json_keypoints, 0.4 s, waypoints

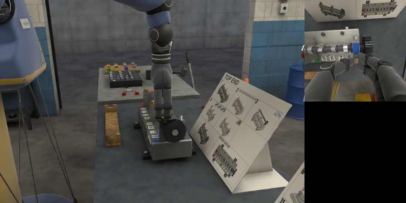R 686 -478 180, 1 0 -100, -6 -100 0, 4, tips 0 -13 175, 15 14 178, -15 14 177. Base. Camera 561 -1335 513, 10 94 -31, 99 -11 -2
{"arm": {"points": [685.0, -478.0, 300.1, 686.5, -465.4, 180.1, 685.1, -489.7, 180.0], "thumb": [0.0, -13.1, 175.5], "index": [15.2, 13.9, 177.5], "middle": [-15.2, 13.7, 177.4]}, "base": [0.0, 0.0, 0.000]}

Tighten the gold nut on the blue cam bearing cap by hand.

{"arm": {"points": [687.7, -479.5, 300.5, 695.9, -472.8, 180.5, 680.9, -486.1, 180.4], "thumb": [0.0, -7.4, 173.7], "index": [15.2, 10.0, 176.0], "middle": [-15.2, 10.2, 176.3]}}
